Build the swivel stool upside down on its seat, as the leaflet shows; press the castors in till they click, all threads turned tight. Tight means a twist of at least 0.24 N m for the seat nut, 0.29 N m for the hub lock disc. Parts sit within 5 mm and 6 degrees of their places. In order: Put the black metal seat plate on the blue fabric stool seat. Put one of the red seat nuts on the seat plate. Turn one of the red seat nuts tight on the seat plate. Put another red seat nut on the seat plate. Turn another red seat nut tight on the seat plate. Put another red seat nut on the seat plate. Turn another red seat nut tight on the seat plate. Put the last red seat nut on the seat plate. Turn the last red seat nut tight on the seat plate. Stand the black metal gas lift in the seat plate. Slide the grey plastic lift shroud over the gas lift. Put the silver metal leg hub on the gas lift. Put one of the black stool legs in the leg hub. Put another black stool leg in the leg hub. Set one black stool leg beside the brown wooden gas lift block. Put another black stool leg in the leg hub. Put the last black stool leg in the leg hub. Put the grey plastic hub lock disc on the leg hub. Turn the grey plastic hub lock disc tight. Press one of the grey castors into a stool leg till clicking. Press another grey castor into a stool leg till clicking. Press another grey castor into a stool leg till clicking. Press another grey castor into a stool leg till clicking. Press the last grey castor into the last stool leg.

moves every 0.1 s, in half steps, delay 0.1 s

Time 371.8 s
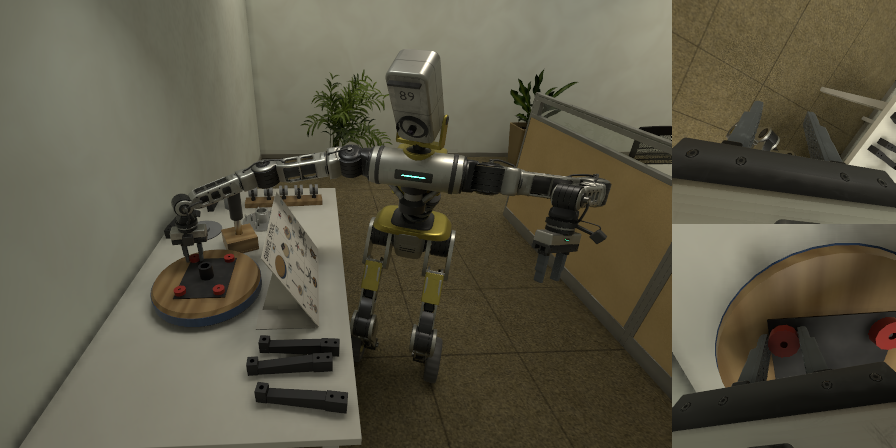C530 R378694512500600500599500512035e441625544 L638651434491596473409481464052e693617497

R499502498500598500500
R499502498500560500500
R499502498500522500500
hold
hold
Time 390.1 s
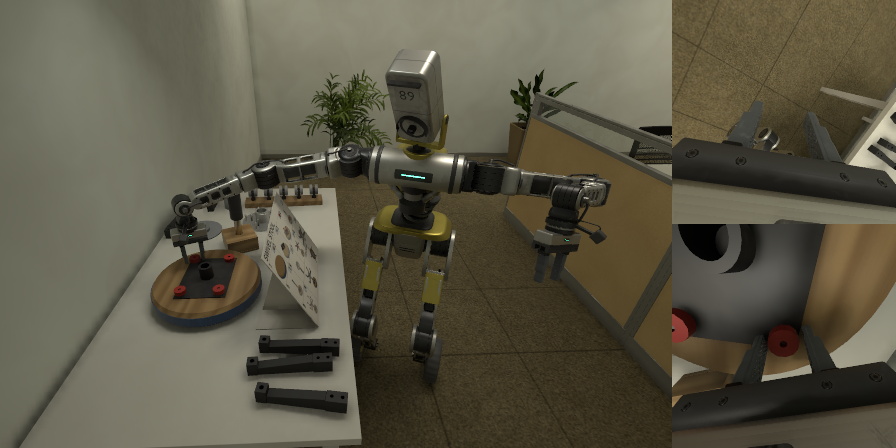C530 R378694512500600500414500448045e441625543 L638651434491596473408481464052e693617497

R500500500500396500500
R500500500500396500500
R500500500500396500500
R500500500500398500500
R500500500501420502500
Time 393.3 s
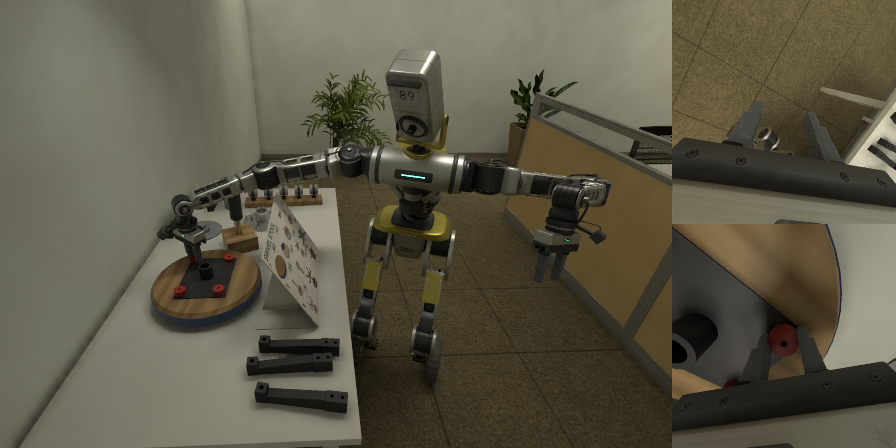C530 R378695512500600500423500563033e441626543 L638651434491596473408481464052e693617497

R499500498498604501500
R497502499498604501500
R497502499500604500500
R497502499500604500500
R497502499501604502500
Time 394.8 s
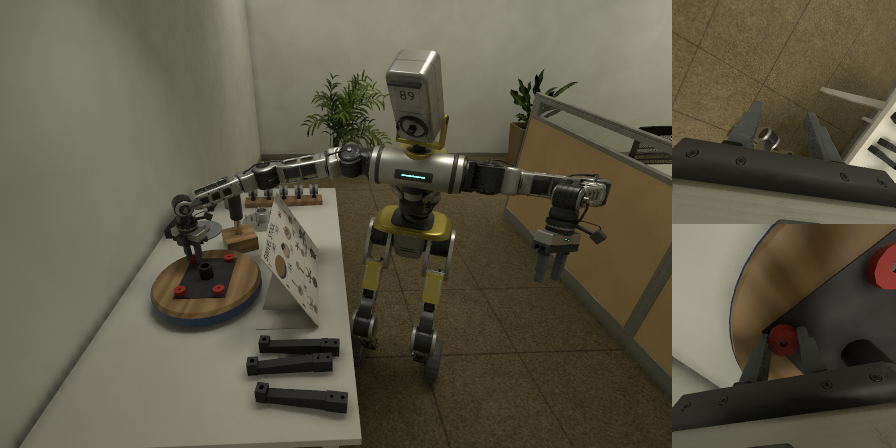C530 R378695512500600500590500455033e441626544 L638651434491596473409481464052e693617497

hold
hold
hold
R500500500500500500512
hold
hold
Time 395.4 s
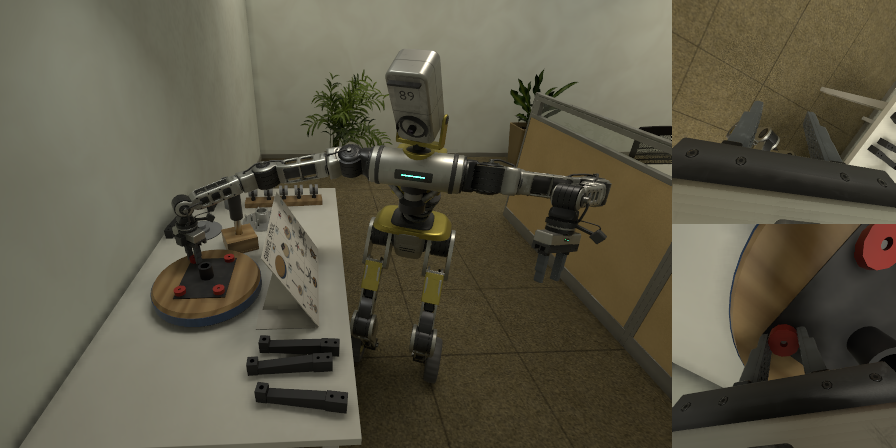C530 R378695512500600500585500447033e441626544 L638651434491596473408481464052e693617497

hold
R500500500500476500500
R500500500500434500500
R500500500500406500500
R500502500500398500500
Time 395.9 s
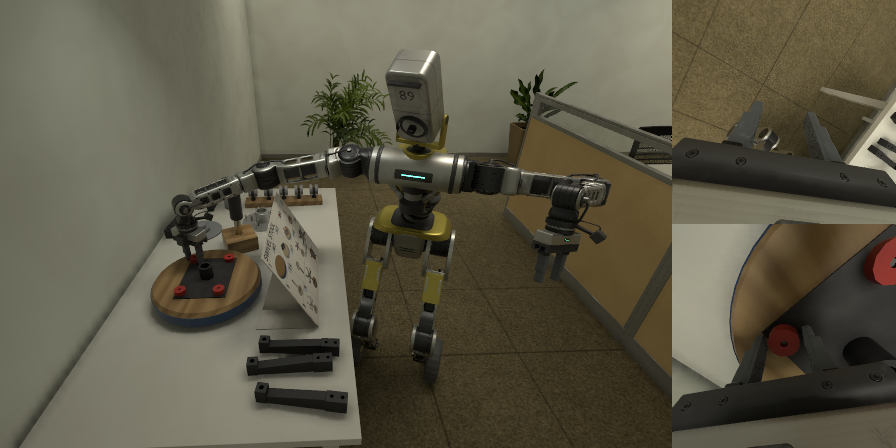C530 R378695512500600500595500467045e441626544 L638651434491596473408481464052e693617497

R500502500501396502500
R500500500501396502500
R500500500500396500500
R500500500500398500500
R500500500500398500500
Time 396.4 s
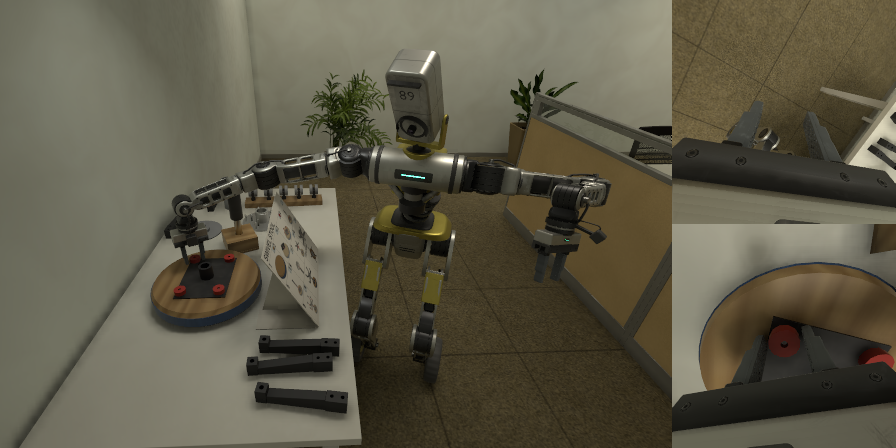C530 R378695512500600500580501560045e441626544 L638651434491596473408481464052e693617497

R500500500500396500500
R500500500500396500500
R500500500500396500500
R500500500500396500500
R500500500500396500500
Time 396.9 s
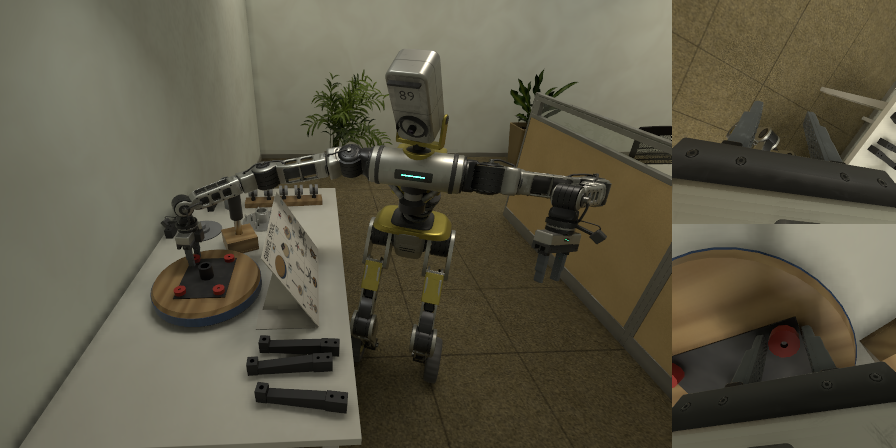C530 R378695512500600500494500600045e441626543 L638651434491596473408481464052e693617497

R498500501501398502500
R498500501501398502500
R500500500500396500500
R500500500500396500500
R500500500500396500500
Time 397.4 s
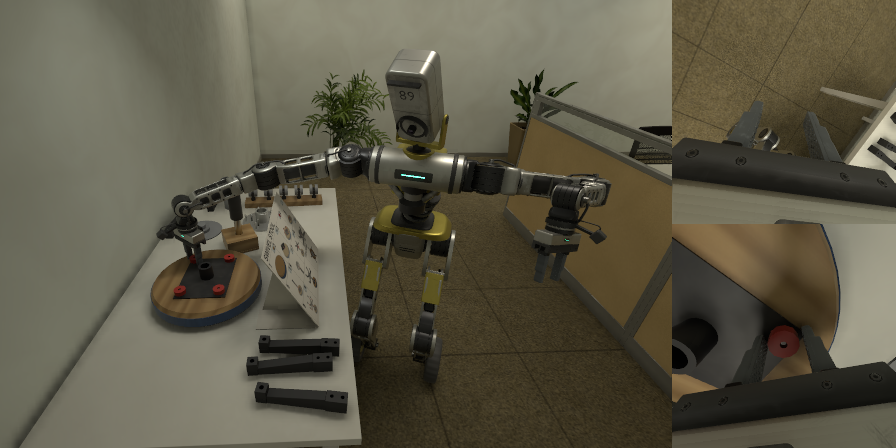C530 R378695512500600500414500551045e441626543 L638651434491596473408481464052e693617497

R500500500500396500500
R500500500500398500500
R500500500500398500500
R500500500502396499500
R500500500502396499500
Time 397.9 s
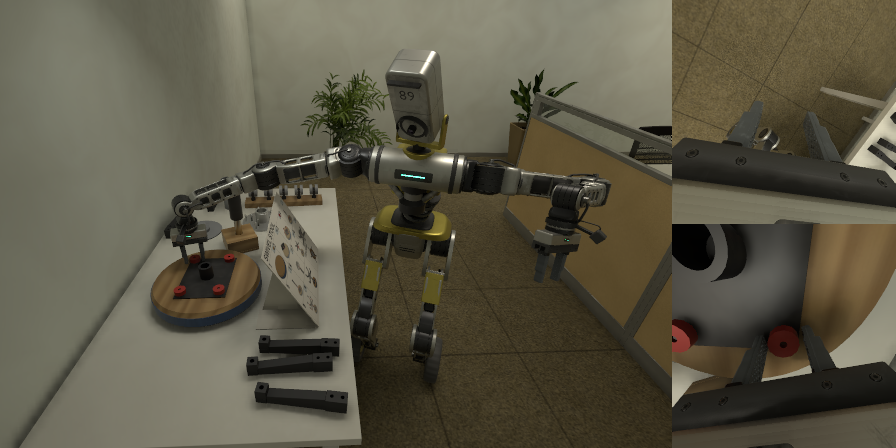C530 R378695512500600500410500457045e441626544 L638651434491596473408481464052e693617497

R500500500500420500500
R500500500500462500500
R500500500500490500500
hold
hold
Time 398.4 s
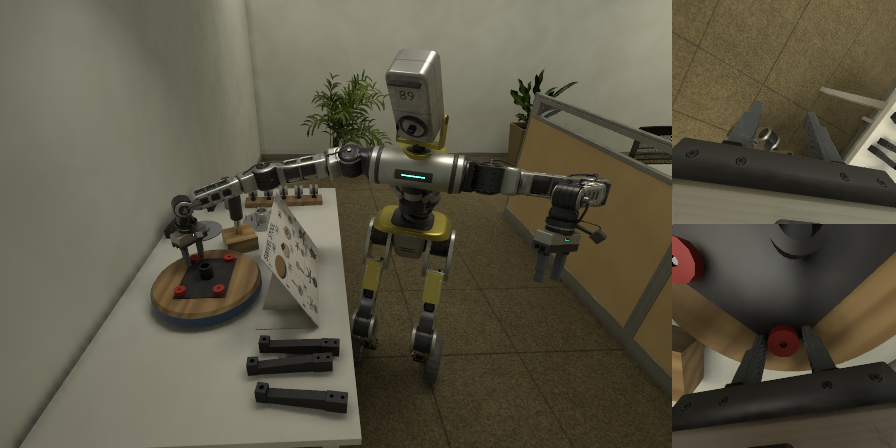C530 R378695512500600501447500415045e442627543 L638651434491596473408481464052e693617497

R500500500500502500495
hold
R500500500500500500495
hold
R500500500500500500495
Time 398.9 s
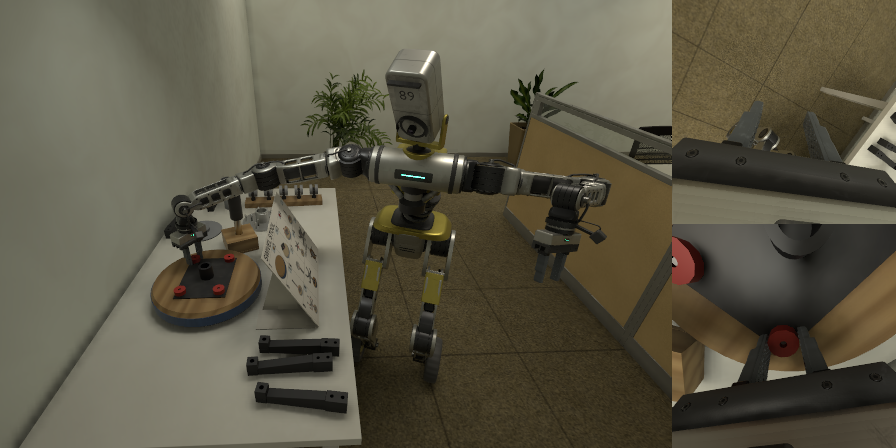C530 R378695512500600500447500415035e442627543 L638651434491596473408481464052e693617497

hold
hold
hold
R500500500498522501495
R500500500498564501500
R499500498500592500500
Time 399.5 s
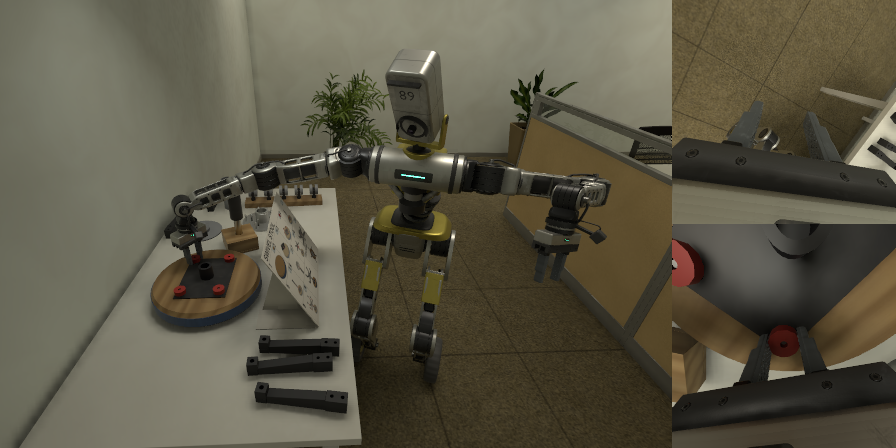C530 R378695512500600501441500419033e441627543 L638651434491596473408481464052e693617497

R499500498500600500500
R499500498498602501500
R500500500500602500500
R500500500500600500500e500492500
R499500498500600500500
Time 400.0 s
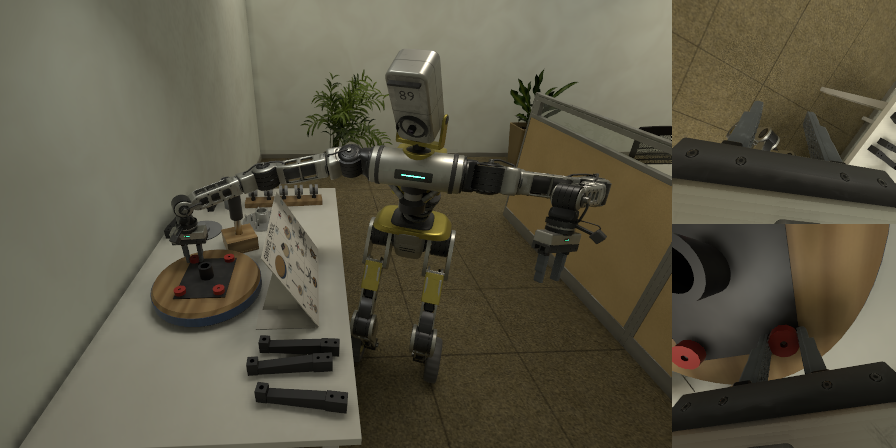C530 R378695512500600500400500498033e442627543 L638651434491596473408481464052e693617497

R499500498500602500500
R499500498500602500500
R499500498500602500500
R499500498500602500500
R499500498501600502500
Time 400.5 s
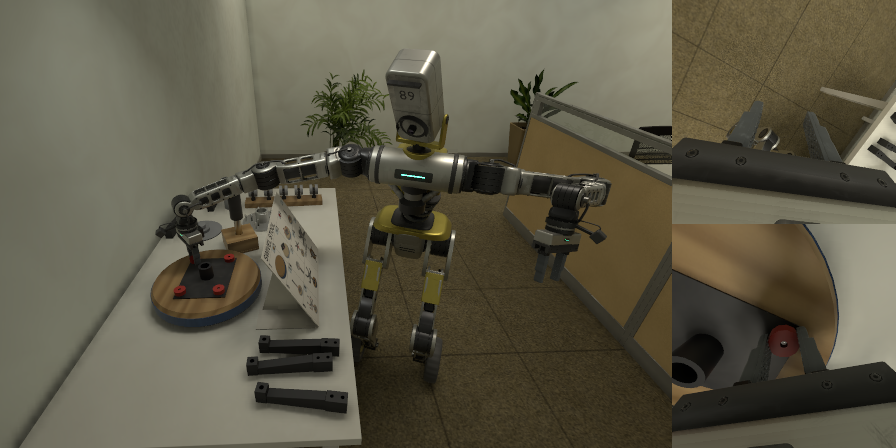C530 R378695512501600500441500581033e441626543 L638651434491596473408481464052e693617497

R499500498501600502500
R499500498500602500500
R499500498500602500500
R499500498500600500500
R499500498500600500500
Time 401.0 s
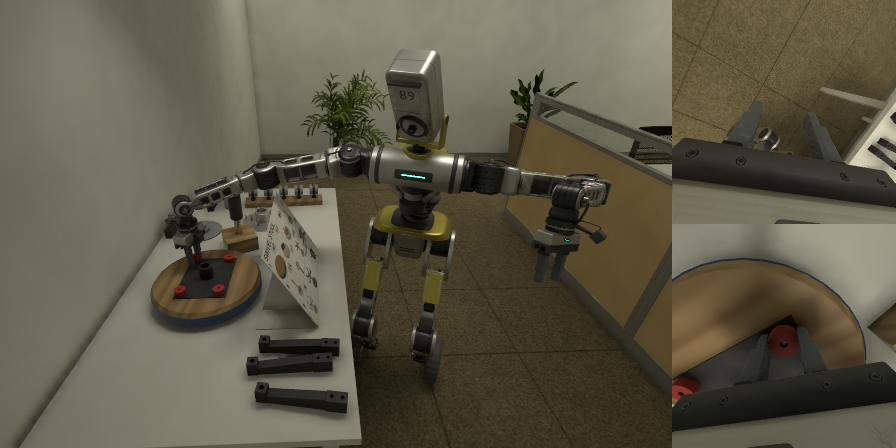C530 R378695512500600500532500595033e441626543 L638651434491596473409481464052e693617497

R499500498500602500500
R499500498500602500500
R499500498500602500500
R500500500500600500500
R500500500500578500500
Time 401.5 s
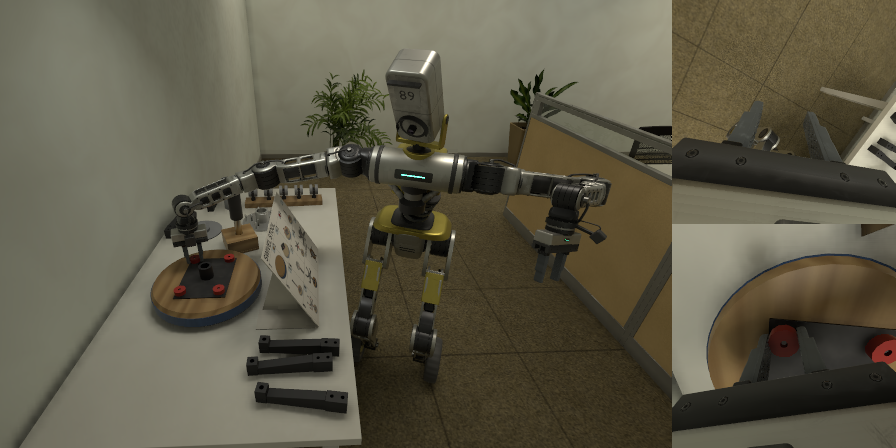C530 R378695512500600500596500528033e441626544 L638651434491596473409481464052e693617497

R499500498500540500500
hold
R498500501500506500500
hold
hold
R498500501500504500519
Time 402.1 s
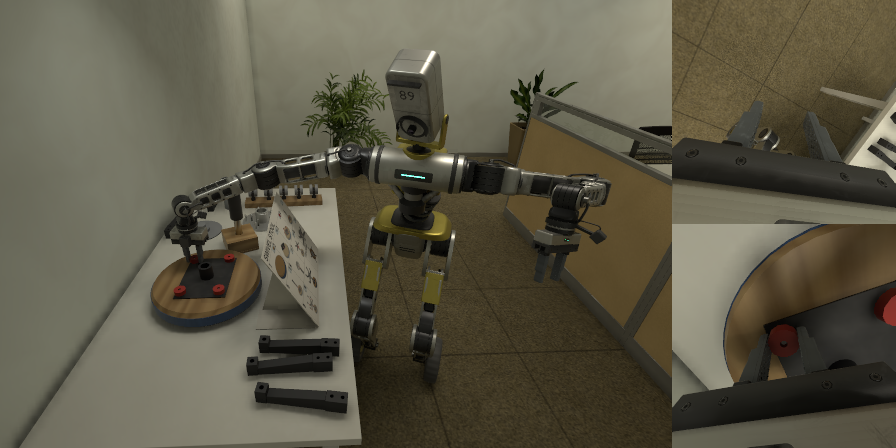C530 R378695512500600500600500495033e441626543 L638651434491596473409481464052e693617497

hold
hold
hold
hold
hold
R501462502500500500520
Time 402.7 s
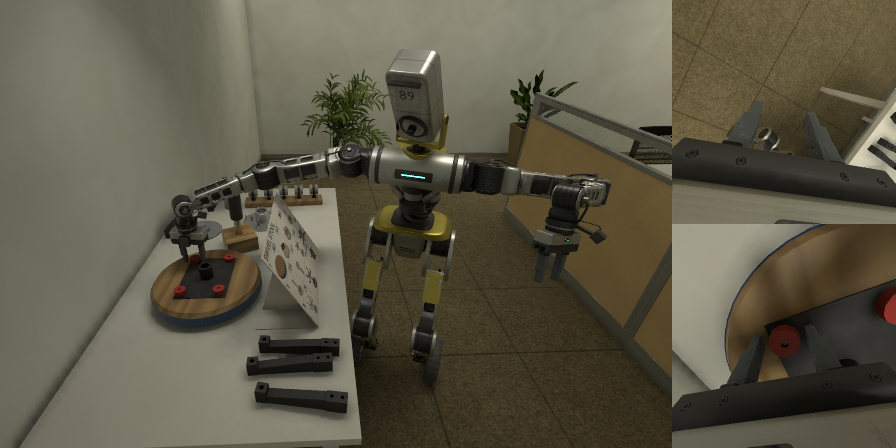C530 R378695512500600500600500493052e441626543 L638651434491596473408481464052e693617497

R502424506
R501408526
R501408545
R503408555
R504408560
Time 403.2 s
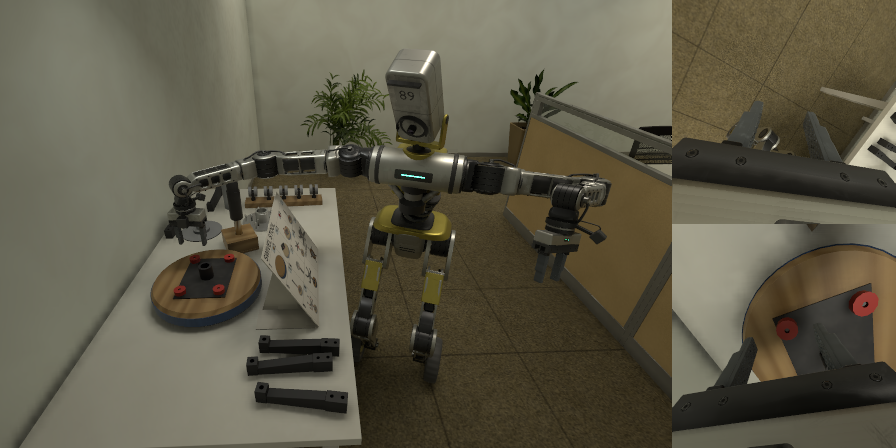C530 R378677517500600500600500493072e441618553 L638651434491596473408481464052e693617497

R507410560500498500500
R508410559
R512412562
R517416561
R520428552
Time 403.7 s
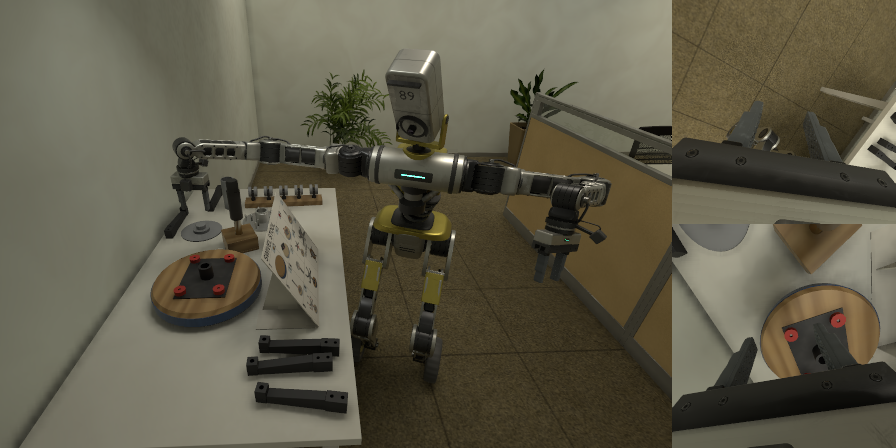C530 R380651534499600500600501494072e443612567 L638651434491596473408481464052e693617497

R522442543
R519450540
R518460534e509488521
R519468526e511478524
R519474521e516476528
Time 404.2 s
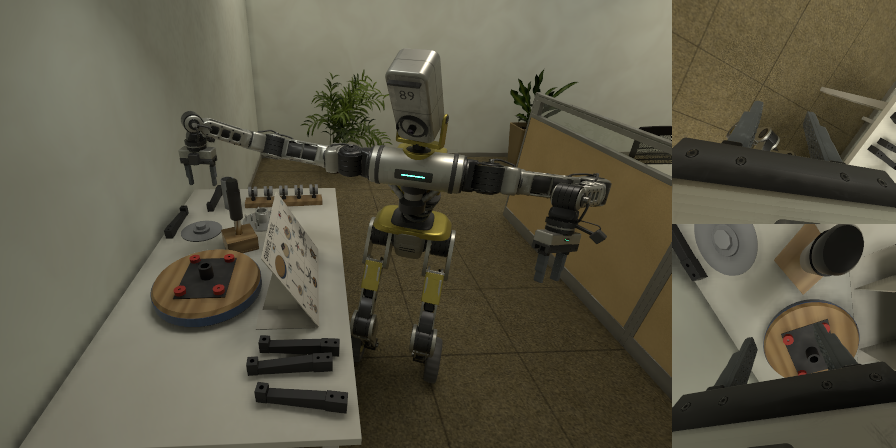C530 R385635546499600500600501494072e445610575 L638651434491596473408481464052e693617498

R519476521500498500500e512474526
R519474521e514478524
R528470527e521472534
R552462542e543454560
R567466549e562446574
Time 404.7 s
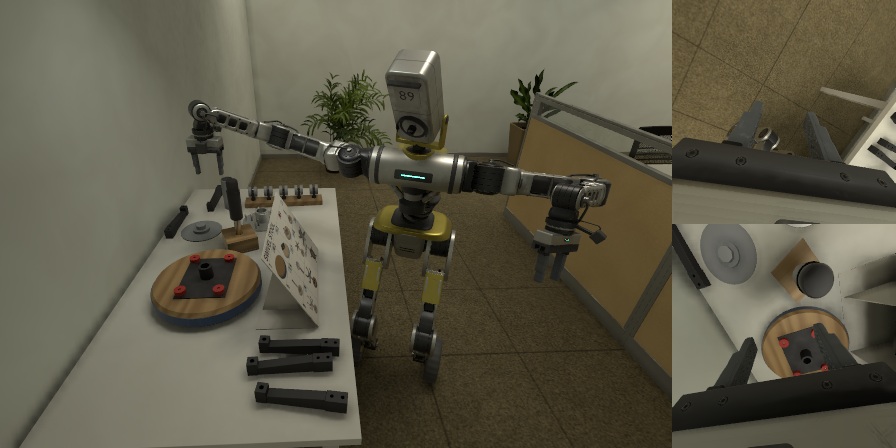C530 R391627553499600500600501495072e450603583 L638651434491596473408481464052e693617497

R563496544e565454569
R547520531e553470551
R524518515e529486526
hold
hold
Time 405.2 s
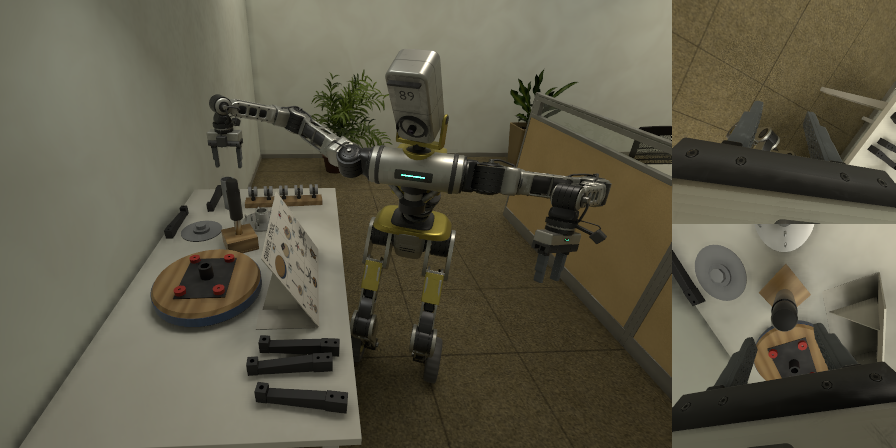C530 R405626562499600500600501495072e464593598 L638651434491596473408481464052e693617497

hold
R498546501e509494506
R499590503501500497500e513502513
R499600503
R498588501
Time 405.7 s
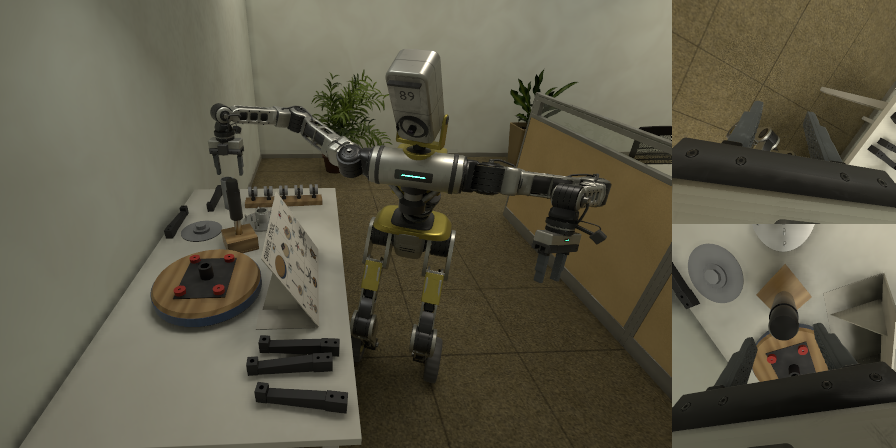C530 R405636563500600500600500494072e466593600 L638651434491596473409481464052e693617497

R500572500
R500556500
R500532500
hold
hold
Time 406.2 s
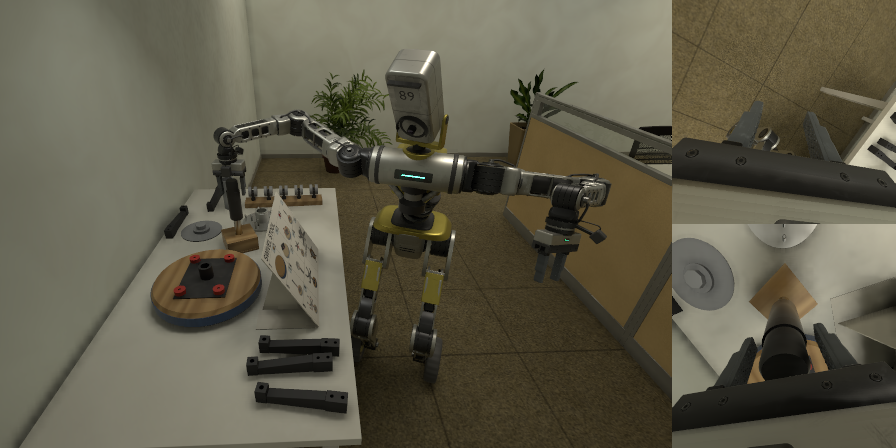C530 R405654563501600500600499495072e466596601 L638651434491596473408481464052e693617497

hold
R500500500500500500460
R500500500500500500460
R500500500500500500460
R500500500500500500490
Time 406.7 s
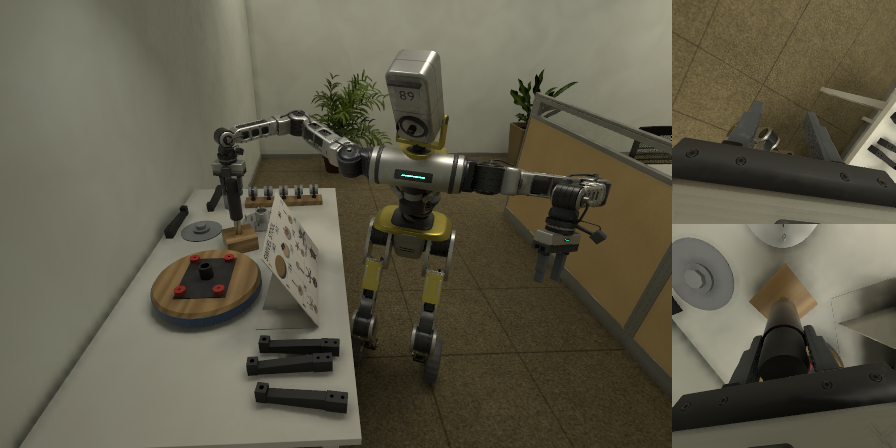C530 R405654563501600500600499495049e466596601 L638651434491596473408481464052e693617497

R500500500500500500490
R500500500500500500490
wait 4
R500462500
R500424500e501490497
R501396497e498486494
R501386490e494476484
R498392472499498503500e490456471
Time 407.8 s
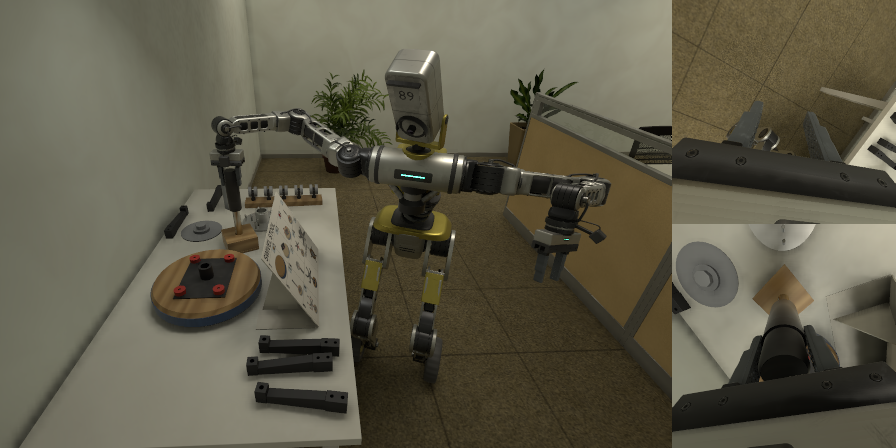C530 R405641562501600500600499495049e465594600 L638651434491596473408481464052e693617497

R496406450499496503500e490436456
R492422426498494501500e486430440
R489436411e477450433
R489450404499496503500e474462428
R487460401498496501500e477464422
